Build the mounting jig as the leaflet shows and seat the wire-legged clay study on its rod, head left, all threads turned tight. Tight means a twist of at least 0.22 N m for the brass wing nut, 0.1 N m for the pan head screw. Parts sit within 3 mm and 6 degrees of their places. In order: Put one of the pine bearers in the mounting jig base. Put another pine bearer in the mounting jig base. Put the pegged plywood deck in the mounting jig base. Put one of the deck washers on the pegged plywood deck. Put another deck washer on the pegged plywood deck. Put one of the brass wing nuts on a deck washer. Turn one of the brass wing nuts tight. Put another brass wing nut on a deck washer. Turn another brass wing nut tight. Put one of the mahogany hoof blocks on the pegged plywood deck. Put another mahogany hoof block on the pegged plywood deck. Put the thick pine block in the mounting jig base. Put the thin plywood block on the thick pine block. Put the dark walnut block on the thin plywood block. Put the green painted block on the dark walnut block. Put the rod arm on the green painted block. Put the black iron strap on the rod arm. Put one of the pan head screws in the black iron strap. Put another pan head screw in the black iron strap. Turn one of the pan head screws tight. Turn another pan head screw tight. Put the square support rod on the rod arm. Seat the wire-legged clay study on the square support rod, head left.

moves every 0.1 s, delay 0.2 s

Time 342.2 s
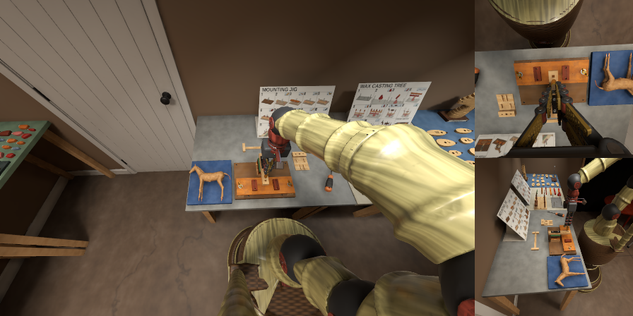C558 R532651327500600499400500497007e548529238 E500558

hold
hold
hold
R502499499
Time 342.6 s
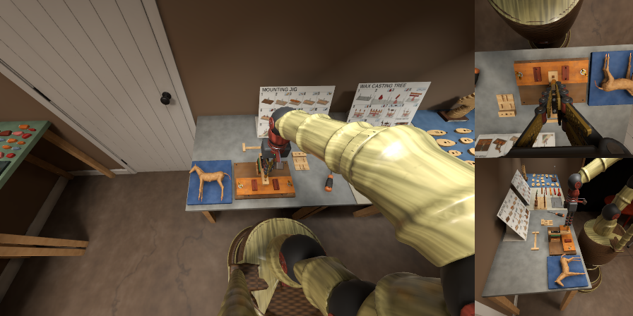C558 R532651328500600499400500497007e548529239 E500558

R503499499
hold
hold
hold
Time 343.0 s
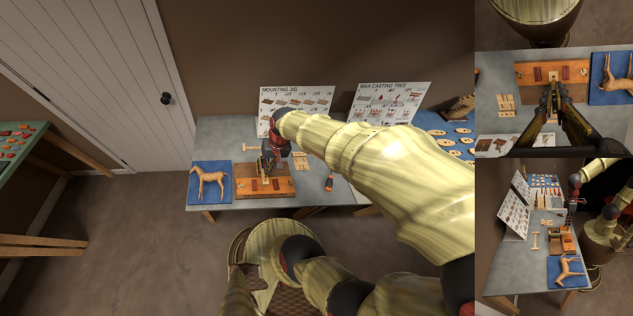C558 R532651328500600499400500497007e547529239 E500558

R501499498
R501500496
R501501495500501500500
R501501494
R501501494501501499500
R501502496
